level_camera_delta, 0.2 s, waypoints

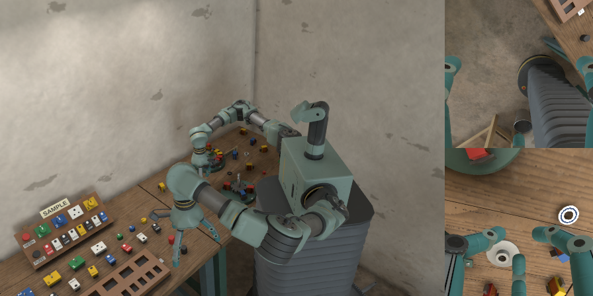R -125 1059 1353, 2 100 -1, -86 1 -50, 37, tips 0 -27 147, 23 14 147, -22 13 146. L -114 780 688, 0 100 0, -61 0 79, 142, tips 0 82 147, 71 -41 147, -71 -41 147. Base. Camera 1159, -1 55 84, 100 2 0

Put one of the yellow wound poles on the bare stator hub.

R409502507501526502499t500500500i500500500m500500500 L501499500500501500500 B500500500
